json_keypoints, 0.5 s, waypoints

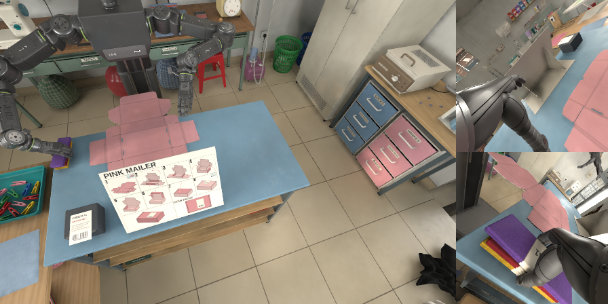R 433 -412 834, 0 0 -100, 4 100 0, 51, tips 13 5 105, 18 68 106, 3 69 105, -11 68 102, -23 73 92. L 499 196 1051, 19 -7 -98, -92 34 -21, 81, tips 11 31 89, 18 -110 89, 3 -111 91, -11 -111 88, -26 -105 70. Base. Camera 1207 122 1777, -49 22 -84, 32 94 6
{"right": {"points": [433.7, -412.0, 954.4, 431.8, -447.4, 834.4, 434.6, -376.3, 834.5], "thumb": [13.0, 4.9, 104.6], "index": [17.7, 68.4, 105.6], "middle": [3.4, 68.8, 105.2], "ring": [-10.6, 68.3, 101.8], "little": [-23.4, 73.1, 91.8]}, "left": {"points": [476.4, 205.0, 1168.8, 453.2, 213.4, 1041.0, 545.6, 179.2, 1061.7], "thumb": [10.7, 31.2, 89.3], "index": [17.7, -110.0, 89.5], "middle": [3.2, -110.7, 91.0], "ring": [-10.7, -110.7, 88.1], "little": [-26.0, -105.3, 69.7]}, "base": [0.0, 0.0, 0.000]}

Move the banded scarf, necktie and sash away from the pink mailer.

{"right": {"points": [451.2, -386.6, 1065.7, 446.4, -414.4, 945.8, 455.3, -358.9, 945.7], "thumb": [13.1, 23.8, 102.8], "index": [17.5, 56.9, 104.4], "middle": [3.4, 64.5, 104.7], "ring": [-10.4, 65.7, 102.3]}, "left": {"points": [471.8, 142.3, 1133.1, 449.7, 165.1, 1007.0, 525.3, 100.5, 1022.1], "thumb": [12.9, 31.2, 89.3], "index": [17.7, -110.1, 89.7], "middle": [3.3, -110.8, 90.9], "ring": [-10.6, -110.9, 88.0], "little": [-25.5, -105.0, 70.3]}, "base": [0.1, -0.8, 0.000]}
